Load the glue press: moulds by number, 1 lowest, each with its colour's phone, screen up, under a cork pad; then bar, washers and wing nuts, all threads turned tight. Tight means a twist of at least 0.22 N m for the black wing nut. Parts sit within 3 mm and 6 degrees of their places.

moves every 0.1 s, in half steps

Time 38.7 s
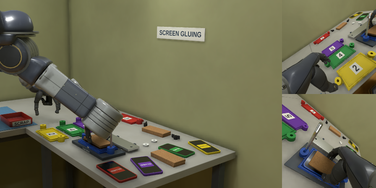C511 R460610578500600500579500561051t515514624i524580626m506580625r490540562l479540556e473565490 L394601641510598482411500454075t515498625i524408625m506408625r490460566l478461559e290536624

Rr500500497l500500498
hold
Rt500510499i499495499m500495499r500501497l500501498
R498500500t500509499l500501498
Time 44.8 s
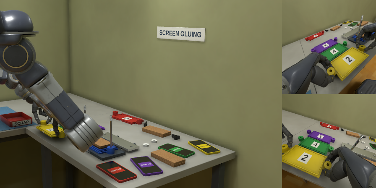C511 R420611599476591533580500561020t516529624i524564625m506564625r490541557l478541552e458580503 L390611638516590459407500463020t515471624i524436625m506437625r490459558l478459553e290544619

R521472466r500501499l500501498e520488471 L519470467e499472515
R532456447e530480456 L532454447
R540440435e533474443 L540440435r500499499l500499499
R543432430r499501499e533468439 L543432430
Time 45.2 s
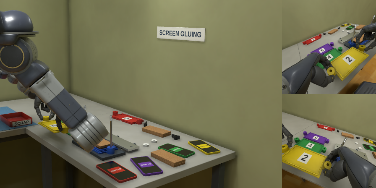C511 R427602589476591533580499560020t516529624i524564625m506564625r490542556l478542551e463577494 L397602628516590460407500463020t515471624i524436625m507437625r490459557l478459551e291536624

R541428432500500500500e531464439 L541426432
R542424436e527462442 L542422436r499499499
R543422440e524462445 L543420440e534472539
R549422447e522460445 L548422445500498498500e546484545
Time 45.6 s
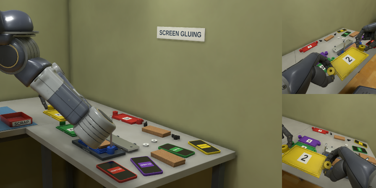C511 R436586575476591533580499560020t516529624i524564625m506564625r490542556l478542551e469569481 L406586614516590460407500463020t515471624i524436625m507437625r490458556l478458551e297526633

R556424451502500500500e515458441 L556424451
R565430455e506458433 L568430457500500498500
R577440459e497460429 L578440458
R586452463e485466430 L588452462
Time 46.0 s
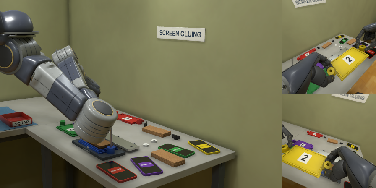C511 R451571565476591534580499560020t516529624i524564625m506564625r490542556l478542551e471559467 L421571605517590460407501463020t515471624i524436625m507437625r490458556l478458551e315522646

R591466466e476476434 L592464465
R590482470e472488445 L589480468
R580498474501500498500e472498459 L579496471501500498500
R555514481 L557512480
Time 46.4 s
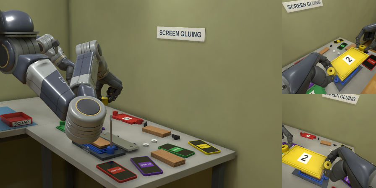C511 R470566559476591534580498560020t516529624i524564625m506564625r490542556l478542551e465556455 L440566598517590461407501463020t515471624i524436625m507437625r490458556l478458551e342520654

R530524489 L532526488
R511528495 L511530495
R500528500 L500526498
R496516501 L496516501
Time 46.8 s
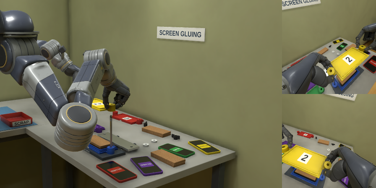C511 R475572558477591534580498560020t516529624i524564625m506564625r490542556l478542551e460560452 L445572597517590461407502463020t515471624i524436625m507438625r490458556l478458551e348525654

hold
R498500499
hold
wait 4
R496498501 L496500501
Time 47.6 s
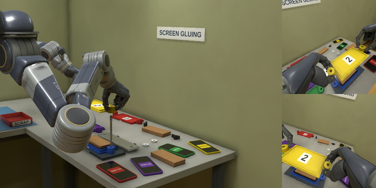C511 R475573558477591534580498560020t516529624i524564625m506564625r490542556l478542551e459561452 L445573597517590461407502463020t515471624i524436625m507437625r490458556l478458551e347525654

hold
hold
hold
R498512500500498500500 L496510499500498500500
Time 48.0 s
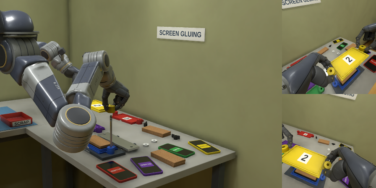C511 R474573558477591534580498560020t516529624i524564625m506564625r490542556l478542551e460561452 L445573597518590461407502463020t515471624i524436625m507437625r490458556l478458551e347526654

R496524501 L494524499
R496530501 L494534499
R498536500 L496538501e499524496
R498552499e469522493 L498552500e499532496
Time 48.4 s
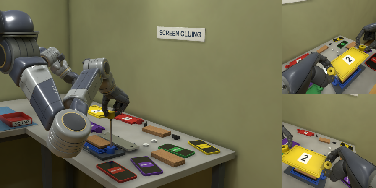C511 R474580558476591534579498561020t516529624i524564625m506564625r490542556l478542551e456565452 L444580598518590461408502462020t515471624i524436625m507437625r490458556l478458551e346531653

R498568499e461526491 L498566499e498546492
R498576499e457528492 L498576499e495556489
R498576499e460526495 L498576500e495556487
R498568500e467522498 L498568500e494550485
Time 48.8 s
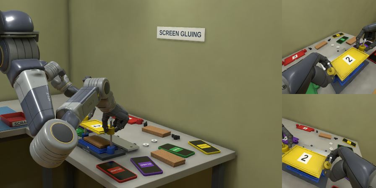C511 R474596558476591534579498561020t516529624i524564625m506564625r490542556l478542551e447570450 L444596597518590461408502462020t515471624i524436625m507437625r490458556l478458551e345542651

R498558500t500511497i499493498m500495498r500501500e475516498 L498558500t501488497i499506498m499507497e495540487
R498544499t500504499i500498499m500498499r500501500 L498544499t500496499i500502499m500503499e498528490
R498530499t500499500i500501500m500501500r500499500 L498530499t500501500i500499500m500499500e498520492
R498514500t500498500i500502500m500502500r500499500 L498516500t500502500i500498500m500498500e499510496
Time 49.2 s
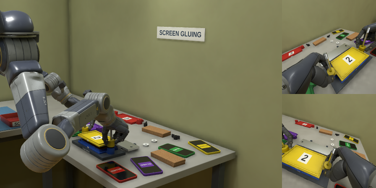C511 R474606558476591534579498561021t515528624i524564625m506564625r490543556l478542551e442573450 L444606597518590461408502462021t515472624i524436625m507437625r490458556l478458551e344549649

R498504499t500497500i500504500m500503500 Lt500503500i500497500m500496500
Rt500497500m500503500 Lt500504500i500496500m500495500
Rt500498500 Lt500503500
Ri500502500m500502500r500499502l500499501 Lt500501500m500497500r500502503l500501501
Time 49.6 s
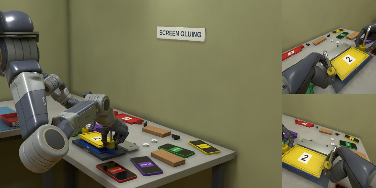C511 R474607558476591534579498561028t515524624i524568625m506568625r490542556l478542551e442573450 L444607598518590461408502462030t515476624i524431625m507432625r490458556l478458551e344549649

Rr500499506l501498505 Li500499500m500498500r500502506l500501504
R500496498r500499505l500498504 L498496500r500501505l501502504
R502480493l501499506 L494480508r500500503l501502506
R509464487t500495500i500505500m500505500r500500502 L491464514r500499504
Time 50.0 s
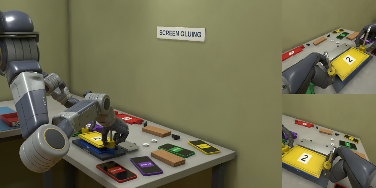C511 R475605558476591534579498561030t515524624i524569625m506569625r490541561l478540555e442572449 L444605598518590461408502462031t515476624i524430625m507430625r490459561l478460555e343548649

R519460485497502497500t500487500i500513500m500513500r500500502l501500504 L493458524502498501500l501501504
R530464487493504496500t500479500i500521500m500521500r500500502l500500502 L499460537504496501500r500500502
R554478493490506494500r500500502 L508468560505496503500r500500502e502436516
R579492502488508495500t500489500m500510500r500500502l500500501 L517480580507496504500l500500501e510428516
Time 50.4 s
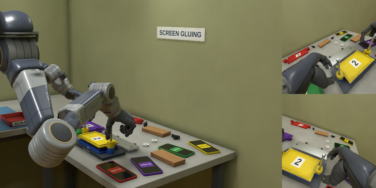C511 R482598555480593531581498559067t515506624i524588626m506588625r490541564l478539559e449568450 L444597607517592464408501460031t515476624i524430625m507430625r490459565l479461559e342537652

R595502508488508495500r500500502 L526490592507494504500r500501501e515438511
R604508512488508493500 L530496598505494503500r500501501e516448506
R606510514487508491500 L530496600507494502500e522452505
R604510514488508493500 L528496600507494502500
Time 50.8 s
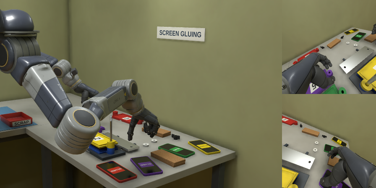C511 R505600558486596523584500554074t515502624i524591625m506591625r490540565l478539560e462563458 L450596629516594469410501456031t515476624i524430625m507430625r490460566l479461560e346524654

R604508514488508493500e555470548 L528494600507494504500
R604508514487510491500e552466553 L528494600507494504500
R606508514487510491500e549468558 L528494600507494504500
R606508514487510491500e544468563 L528494600507494502500
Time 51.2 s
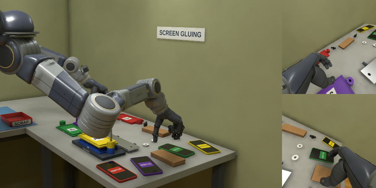C511 R528602561492599514587500549074t515502624i524591625m506591625r490540566l478539560e474556470 L457595651514596474412500452031t515476624i524430625m507430625r490460566l479461560e351522654

R606508514487508491500e540468571 L528494600507494504500
R604510514487508491500e535468578 L526496599507494504500
R600512513489508490500e530470583 L527498594507494502500
R593510510489508490500 L525498587507494502500
